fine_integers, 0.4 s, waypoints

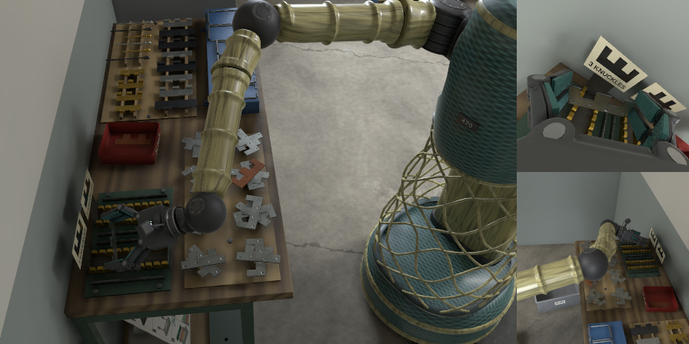R 1069 -252 89, 76 -52 -39, -41 -85 32, 99. Camera 1198 470 1038, -40 -54 -74, -80 60 -1
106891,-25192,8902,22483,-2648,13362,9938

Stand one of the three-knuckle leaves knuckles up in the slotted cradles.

109636,-27512,7265,21943,-6173,16342,9013
